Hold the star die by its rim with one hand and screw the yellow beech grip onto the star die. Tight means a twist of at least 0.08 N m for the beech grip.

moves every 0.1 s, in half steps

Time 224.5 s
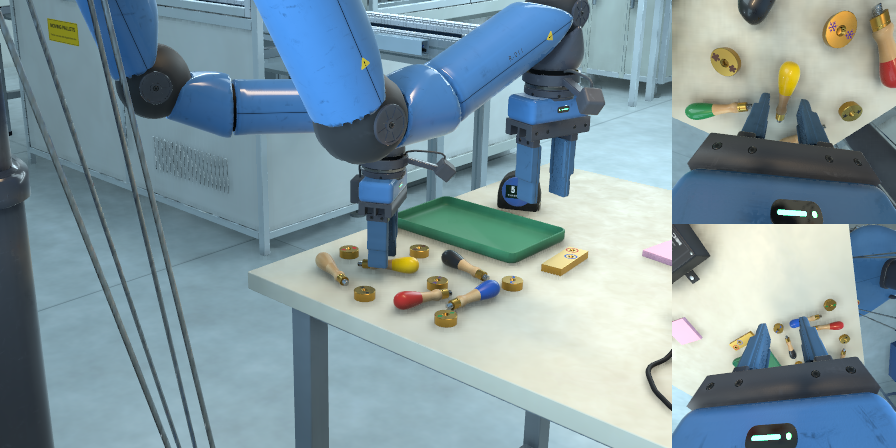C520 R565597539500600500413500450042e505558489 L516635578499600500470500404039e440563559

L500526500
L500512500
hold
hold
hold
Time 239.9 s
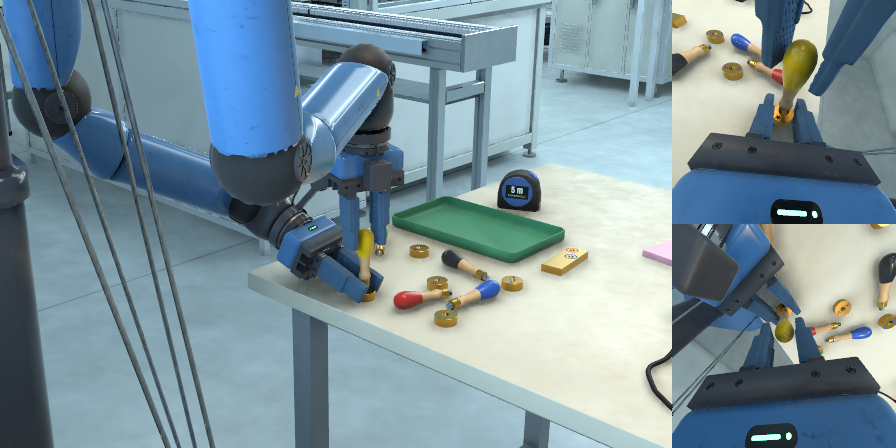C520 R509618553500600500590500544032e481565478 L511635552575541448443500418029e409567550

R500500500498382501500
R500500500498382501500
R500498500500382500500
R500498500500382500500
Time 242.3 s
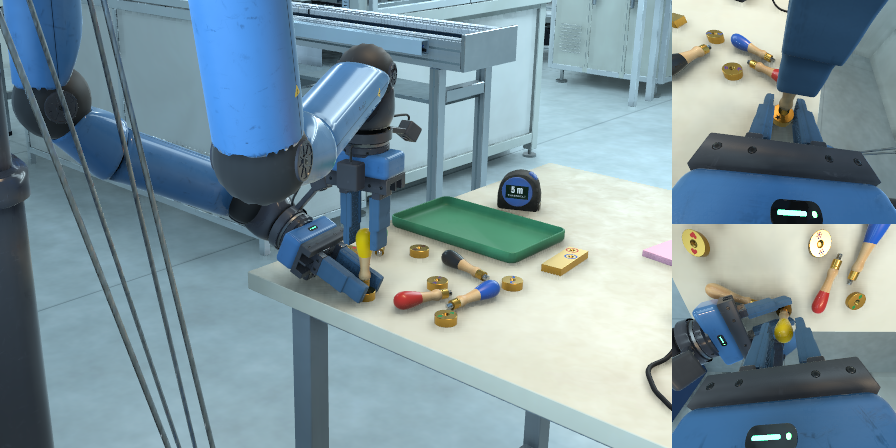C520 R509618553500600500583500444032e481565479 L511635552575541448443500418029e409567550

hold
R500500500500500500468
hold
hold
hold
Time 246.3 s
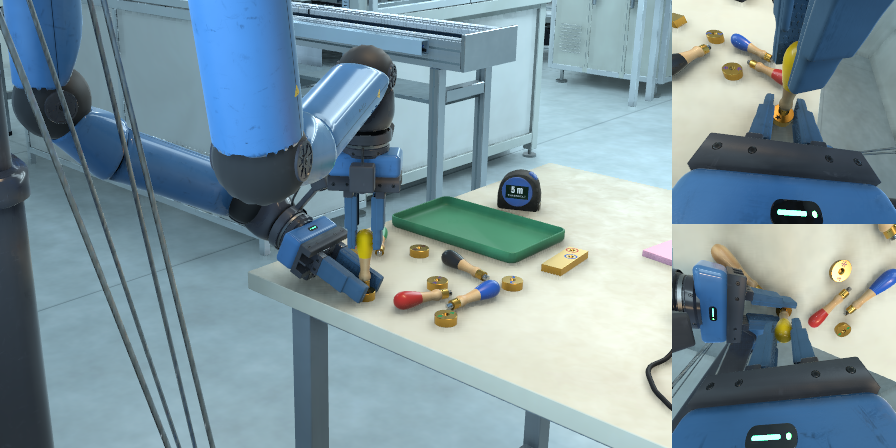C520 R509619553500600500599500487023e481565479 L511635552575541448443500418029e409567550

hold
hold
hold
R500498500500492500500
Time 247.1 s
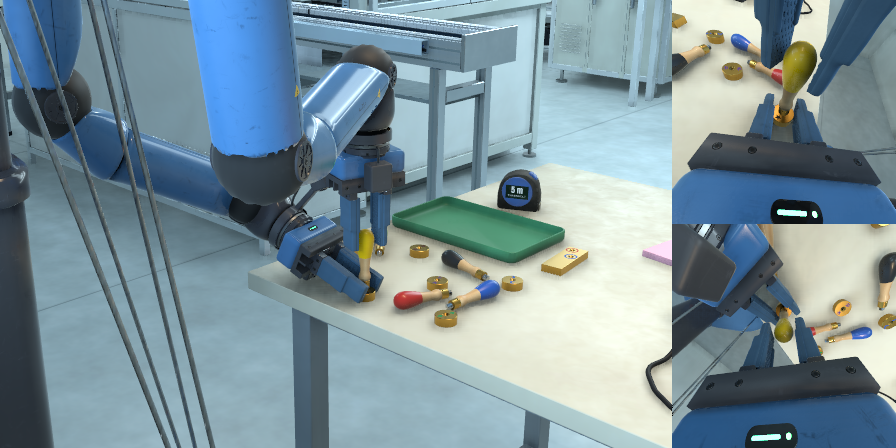C520 R509618553500600500590500544032e481565479 L511634552575540448443500418029e409567550

R500500500500382500500
R500500500500382500500
R499500498500382500500
R499500498500382500500
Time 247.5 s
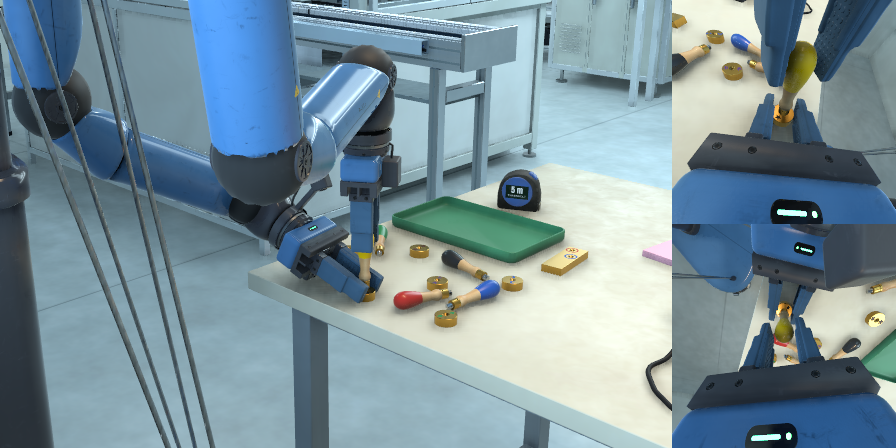C520 R509619553500600500511500599032e481565478 L511634552575540448443500418029e409567550

R500498500500382500500
R500498500500382500500
R500500500500382500500
R500500500500382500500
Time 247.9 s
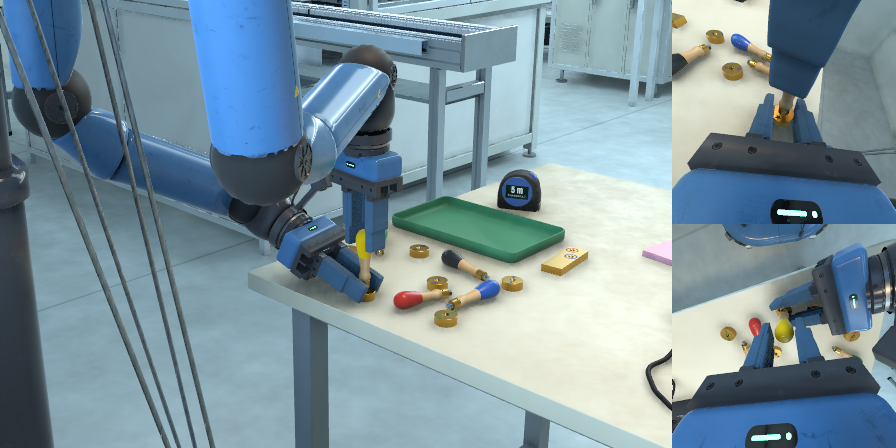C520 R509618553500600500429500570032e481565478 L511634552575540448443500418029e409567550

R500500500500382500500
R500500500500382500500
R500500500499382498500
R500498500499380498500
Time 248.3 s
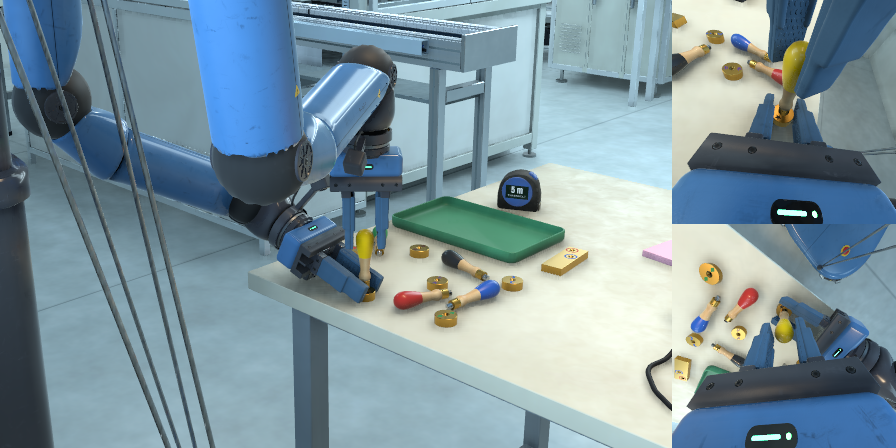C520 R509619553500600500400500500032e481565479 L511634552575540448443500418029e409567550

R500498500500382500500
R500500500500382500500
R500500500500382500500
R500500500500382500500
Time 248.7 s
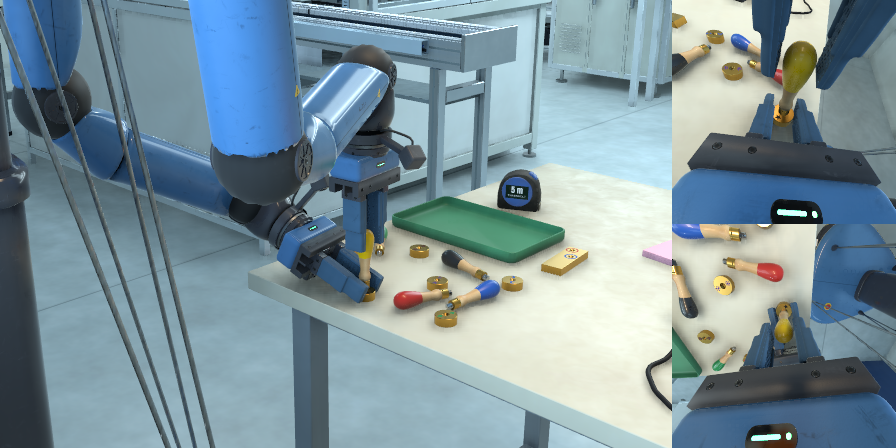C520 R509618553500600500447500415032e481565479 L511634552575540448443500418029e409567550

R500500500500382500500
R500500500500382500500
R500500500500382500500
R500500500500382500500
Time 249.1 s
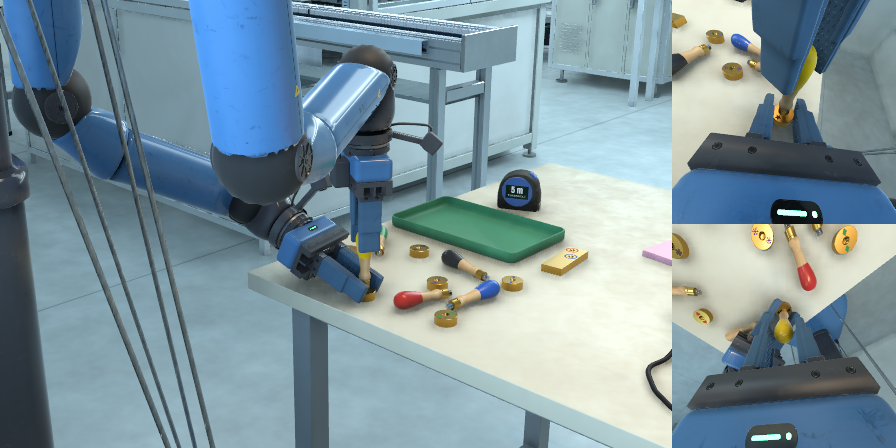C520 R509619553500600500533500406032e481565479 L511634552575540448443500418029e409567550

R500498500500380500500
R500498500500390500500
R500500500500432500500
R500500500500476500500
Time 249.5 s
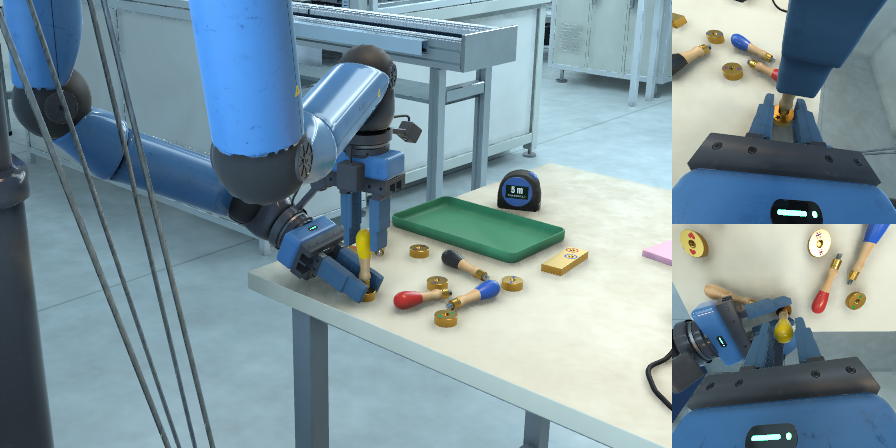C520 R509618553500600500582500443032e481565479 L511634552575540448443500418029e409567550

hold
hold
R500500500500500500468
hold
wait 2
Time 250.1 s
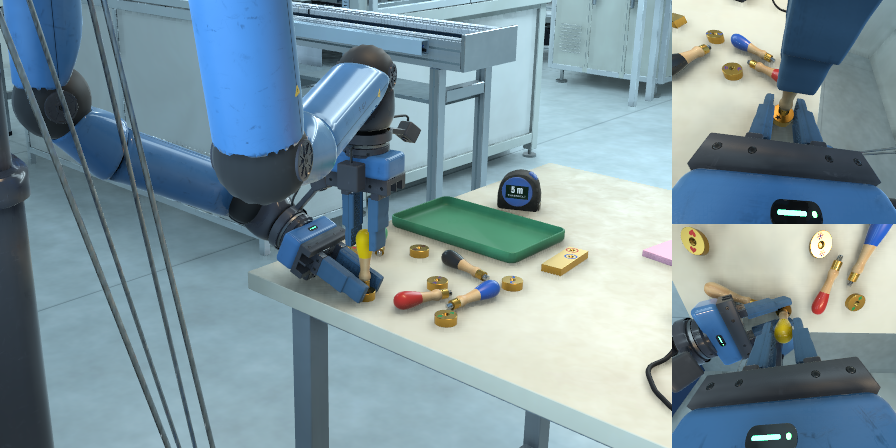C520 R509619553500600500583500445027e481565479 L511634552575540448443500418029e409567550

hold
hold
R499500498500508500500
R499500498500550500500
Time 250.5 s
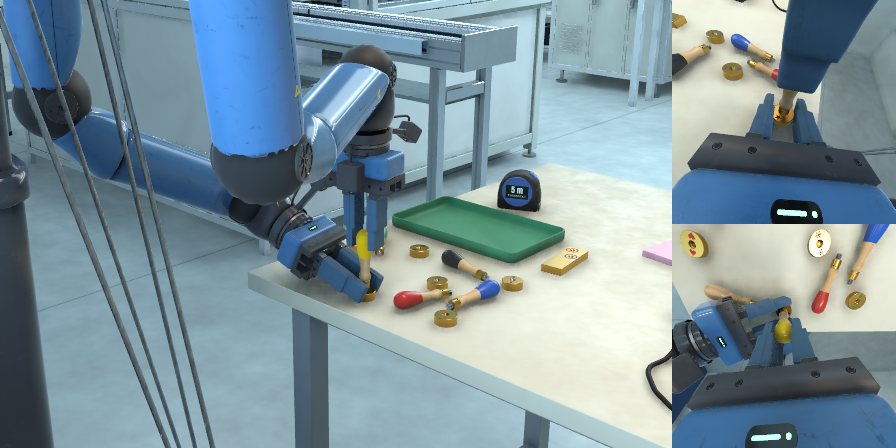C520 R509618553500600500579500439023e481565479 L511634552575541448443500418029e409567550

R499500498500596500500
R500500500500614500500
R500500500500616500500
R500500500500618500500
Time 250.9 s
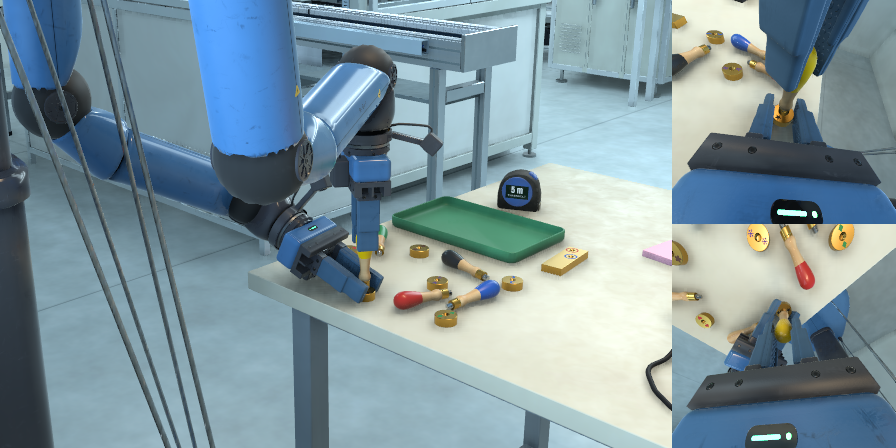C520 R509619553500600500506500400023e481565479 L511634552575540448443500418029e409567550

R500500500500620500500
R500500500500618500500
R500500500502618499500
R500500500502618499500
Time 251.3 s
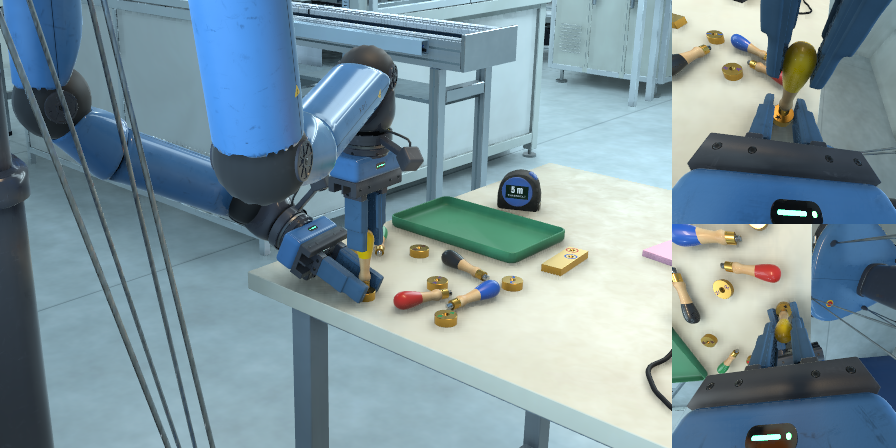C520 R509619553500600500425500433023e481565479 L511634552575540448443500418029e409567550

R500500500500618500500
R500500500500618500500
R500500500499618498500
R500500500499618498500
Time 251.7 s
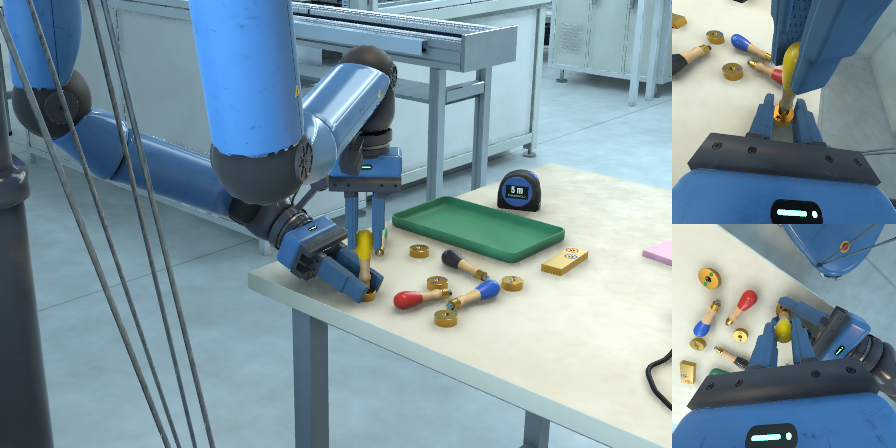C520 R509619553500600500401500516023e481565479 L511634552575540448443500418029e409567550

R500500500500618500500
R500500500500618500500
R500500500500618500500
R500500500499618498500
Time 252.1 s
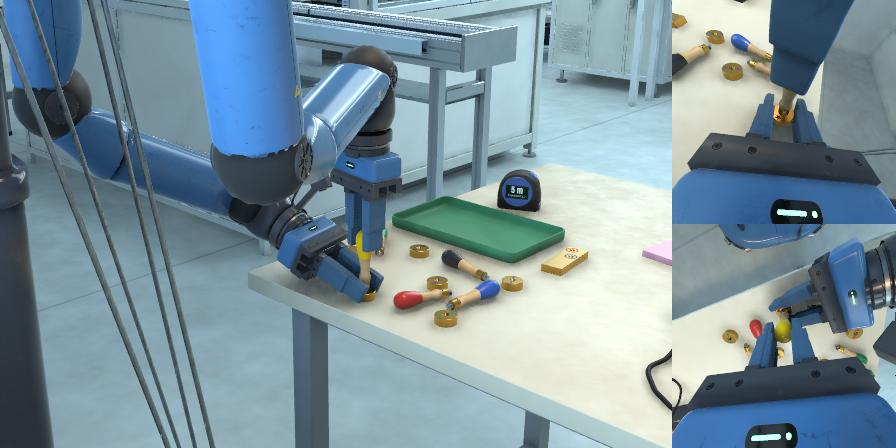C520 R509619553500600500451500587023e481565479 L511634552575540448443500418029e409567550

R500500500499620498500
R500500500500620500500
R500500500500618500500
R500500500500618500500
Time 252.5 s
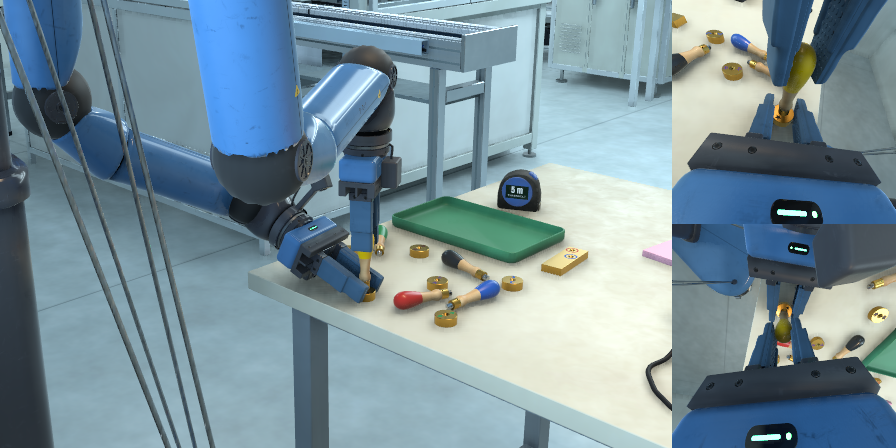C520 R509619553500600500538500593023e481565479 L511634552575540448443499418029e409567550

R500500500500618500500
R500500500500618500500
R499500498500618500500
R499500498500618500500
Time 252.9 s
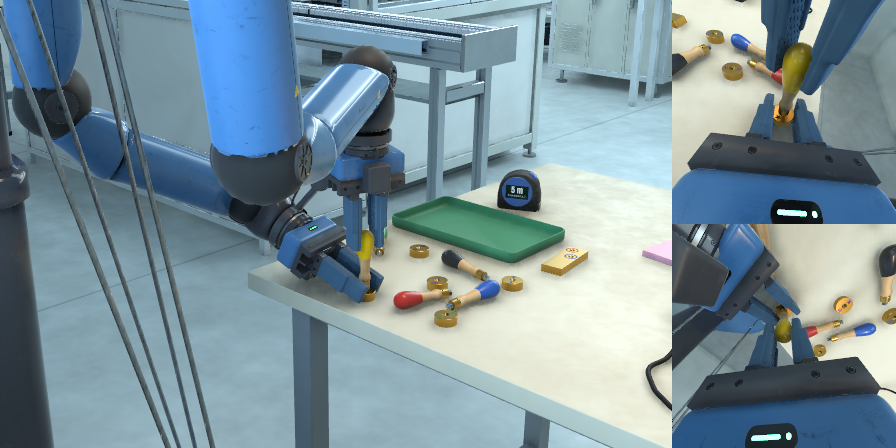C520 R509619553500600500596500528023e481565478 L511634552575541448443500418029e409567550

R500500500500610500500
R500500500498570501500
hold
R500500500500504500500
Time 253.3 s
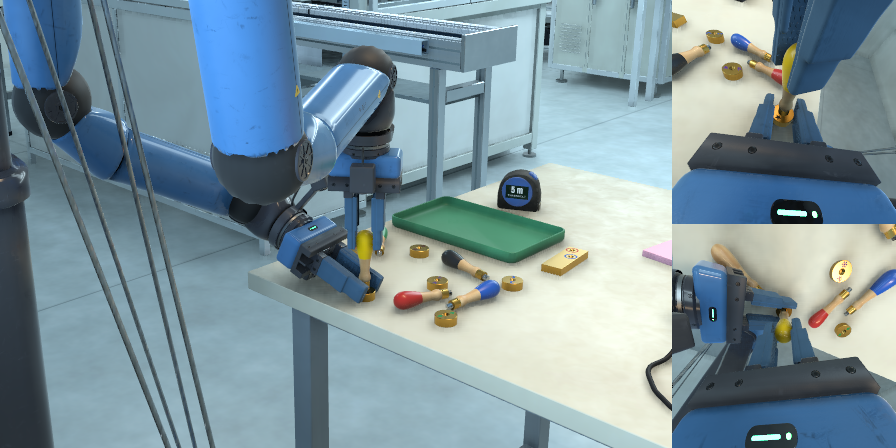C520 R509619553500600500599500487023e481565479 L511635552575541448443499418029e409567550

hold
hold
R500500500500500500510
R500500500500500500509
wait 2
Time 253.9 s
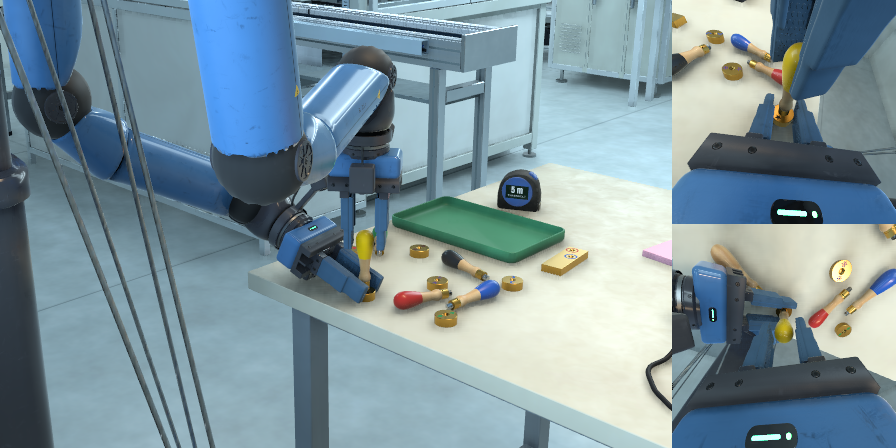C520 R509619553500600500599500486033e481565479 L511634552575540448443500418029e409567550

R500500500500490500500
R499498498500450500500
R499498498500406500500
R500500500500386500500
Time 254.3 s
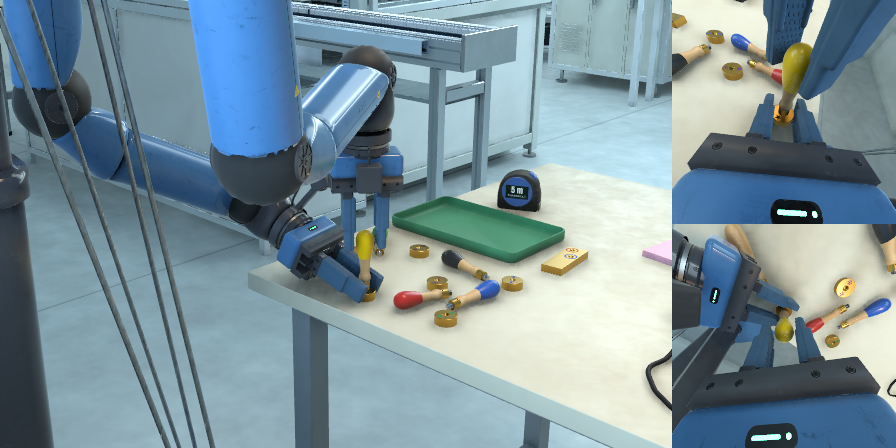C520 R509619553500600500599500512032e481565479 L511634552575540448443500418029e409567550

R500500500500382500500
R500500500500382500500
R500500500500382500500
R500500500500382500500
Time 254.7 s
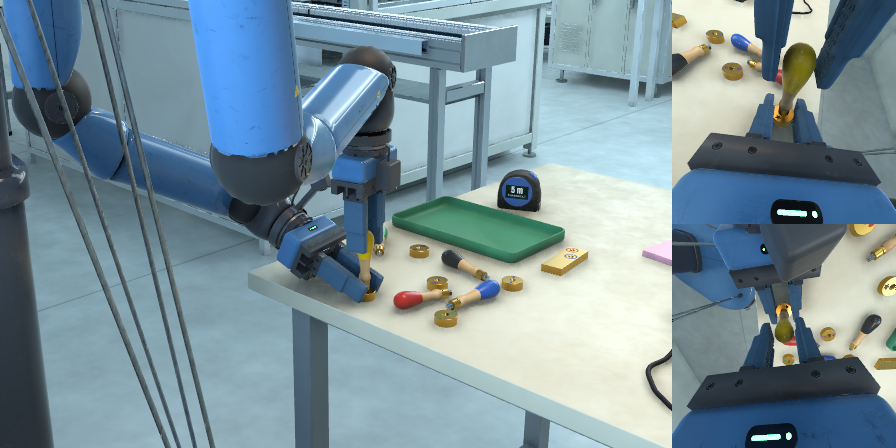C520 R509619553500600500543500590032e481565479 L511634552575540448443500418029e409567550

R500498500500382500500
R500498500500382500500
R500500500500380500500
R500500500500382500500
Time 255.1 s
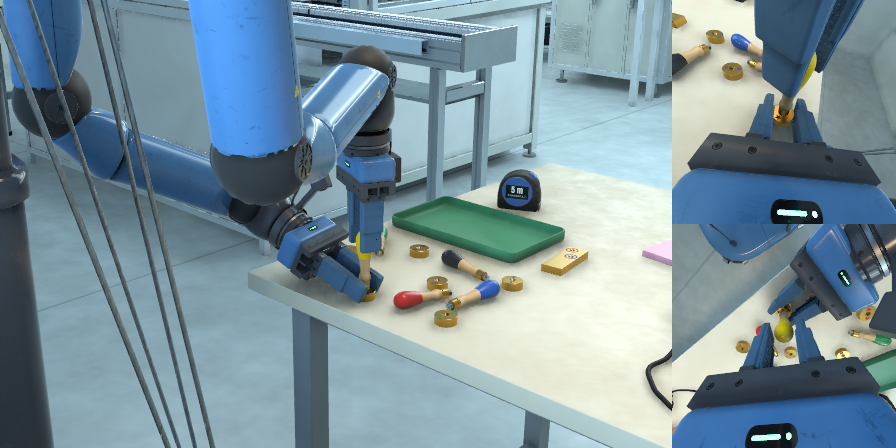C520 R509619553500600500466500594032e481565479 L511634552575540448443500418029e409567550

R500500500500382500500
R500500500500382500500
R500500500500382500500
R500498500499382498500
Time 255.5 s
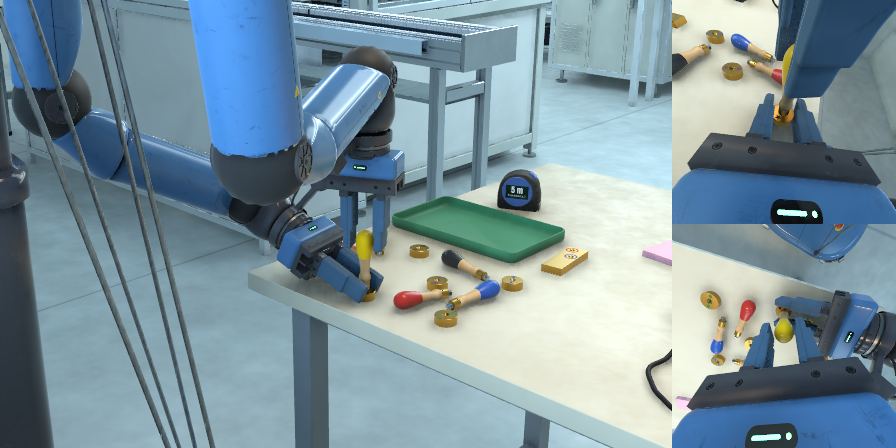C520 R509619553500600500402500522032e481565479 L511634552575540448443500418029e409567550

R500498500499382498500
R500500500500382500500
R500500500500382500500
R499500498500382500500
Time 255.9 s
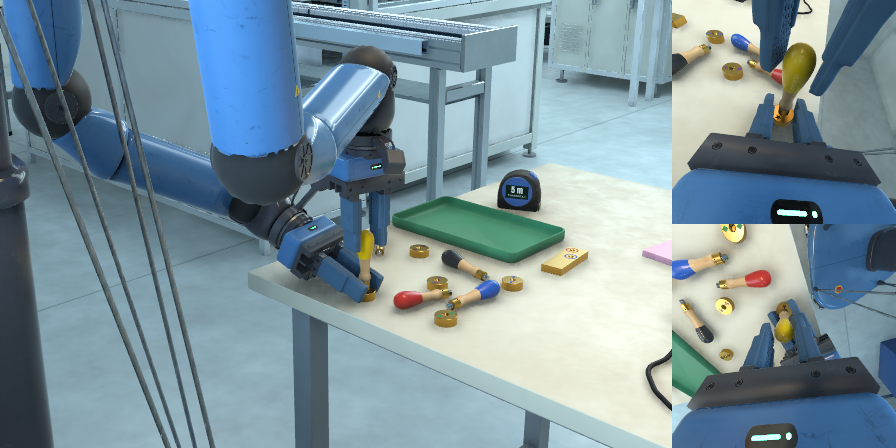C520 R509619553500600500422500437032e481565479 L511634552575540448443500418029e409567550

R499500498500382500500
R500500500500382500500
R500500500500382500500
R500498500500382500500
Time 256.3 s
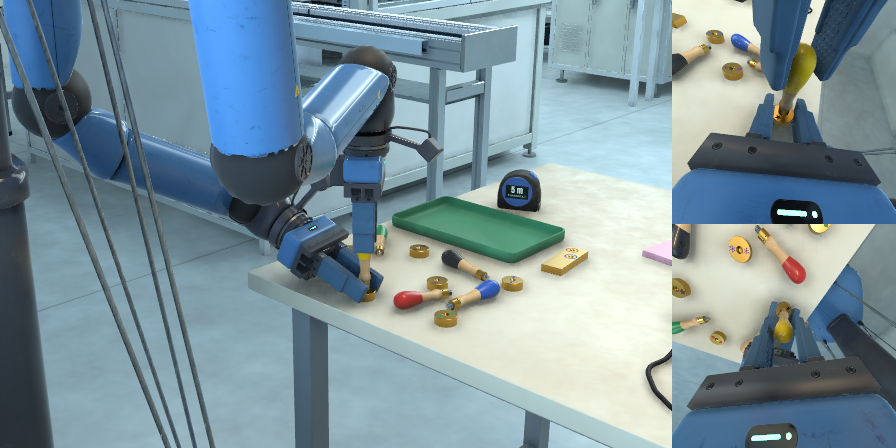C520 R509619553500600500489500401032e481565479 L511634552575540448443500418029e409567550

R500498500500382500500
R500500500500382500500
R500500500500390500500
R500500500500430500500
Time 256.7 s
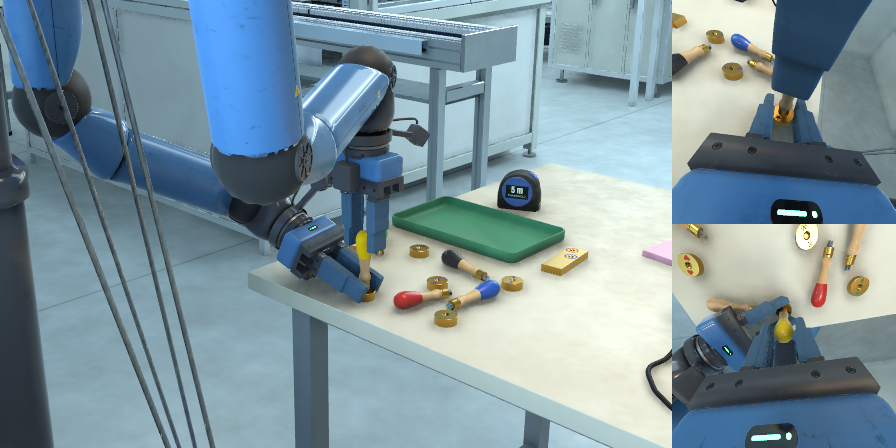C520 R509619553500600500577500436032e481565479 L511634552575540448443500418029e409567550

hold
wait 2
R500498500500500500468
hold
R500500500
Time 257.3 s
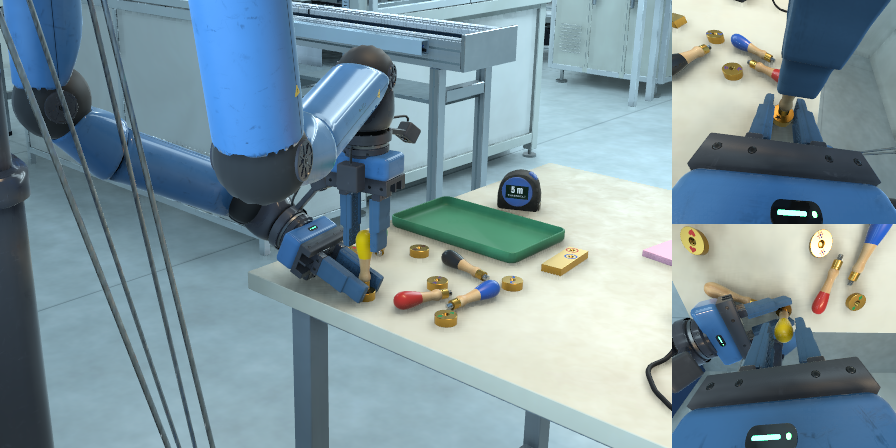C520 R509619553500600500583500445032e481565479 L511634552575540448443500418029e409567550

hold
hold
hold
R500500500500526500500
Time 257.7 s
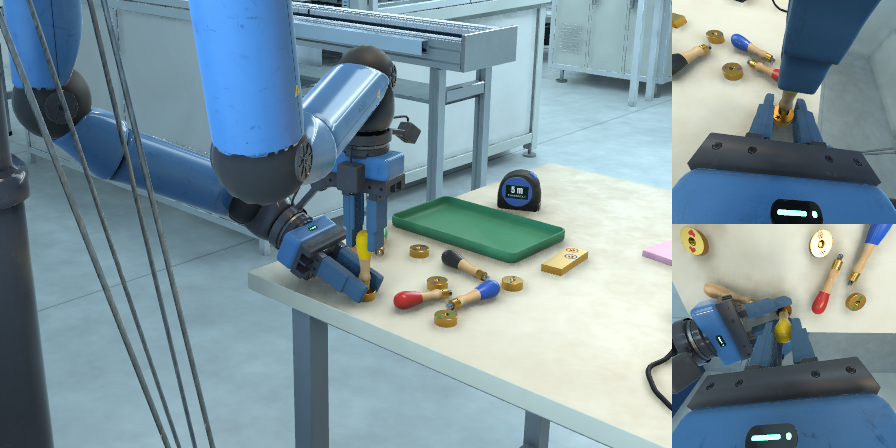C520 R509619553500600500583500445023e481565479 L511634552575540448443500418029e409567550

R500500500500574500500
R500500500500608500500
R500500500500616500500
R500500500500618500500
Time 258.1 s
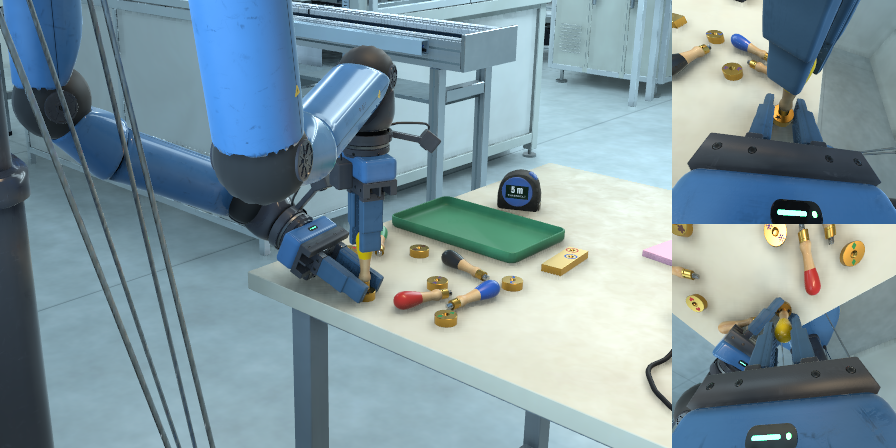C520 R509619553500600500538500408023e481565479 L511634552575541448443500418029e409567550

R500500500500618500500
R500500500500618500500
R500500500500618500500
R500500500500618500500
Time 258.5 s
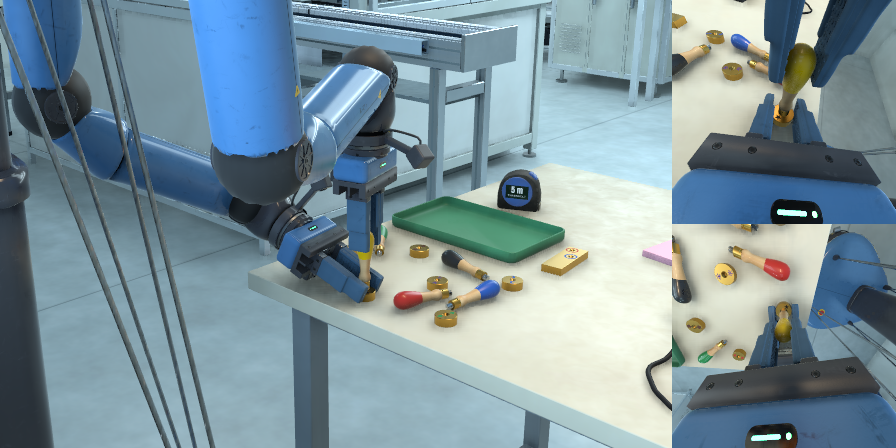C520 R509619553499600500452500412023e481565479 L511634552575540448443500418029e409567550

R500500500499618498500
R500500500499620498500
R500500500500618500500
R500500500500618500500
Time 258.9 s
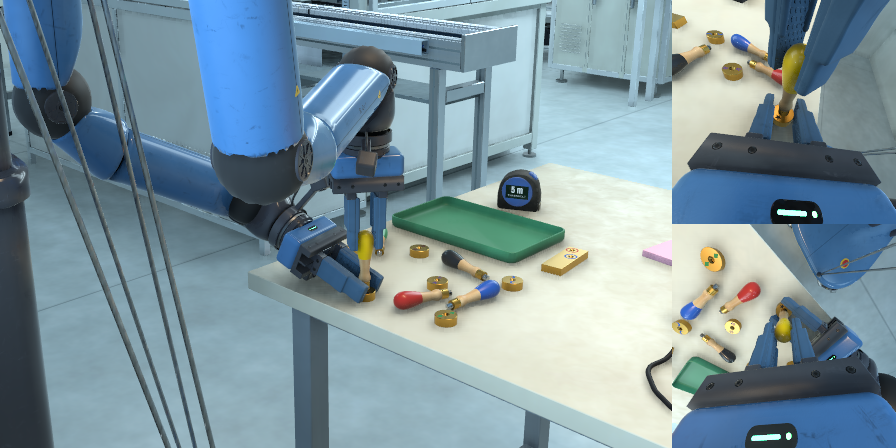C520 R509619553500600500400500494023e481565479 L511634552575540448443500418029e409567550

R500500500500618500500
R500500500499618498500
R500500500499618498500
R500500500500618500500
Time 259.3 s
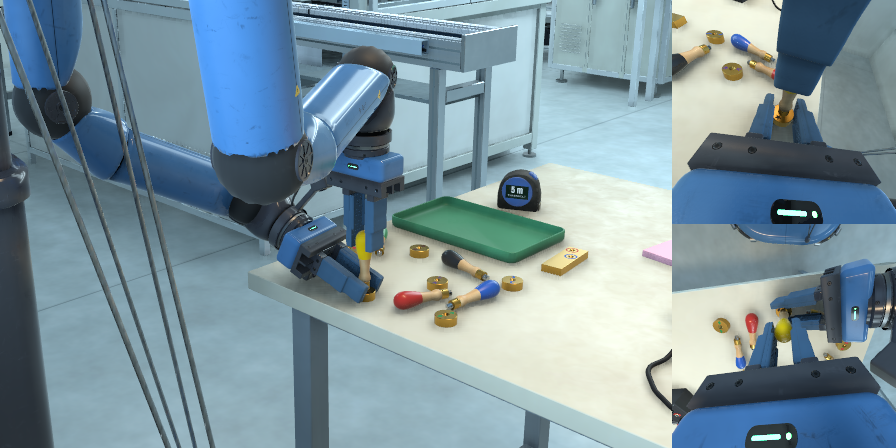C520 R509619553500600500433500574023e481565479 L511634552575540448443499418029e409567550

R500500500500618500500
R499500498500618500500
R499500498500618500500
R500500500500618500500
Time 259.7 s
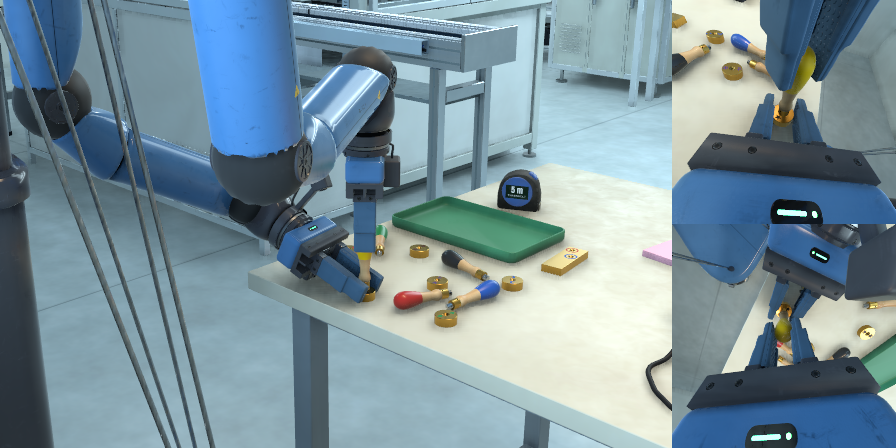C520 R509619553500600500505500600023e481565478 L511634552575540448443499418029e409567550

R500500500498618501500
R500500500498620501500
R499500498500618500500
R499500498500618500500
